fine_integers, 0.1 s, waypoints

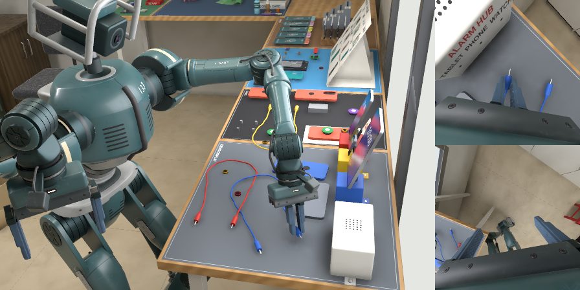R 375 -420 313, 0 -1 -100, -50 -86 1, 110. L 560 76 33, 23 -20 -95, -66 -75 0, 12. Base. Camera 936 -747 818, -50 69 -51, 83 55 -7
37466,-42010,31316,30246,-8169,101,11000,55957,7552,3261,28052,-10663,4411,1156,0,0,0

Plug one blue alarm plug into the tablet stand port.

37445,-41922,31337,30264,-8106,104,11000,55479,11155,7158,29326,-7553,4534,0,57,16,-4
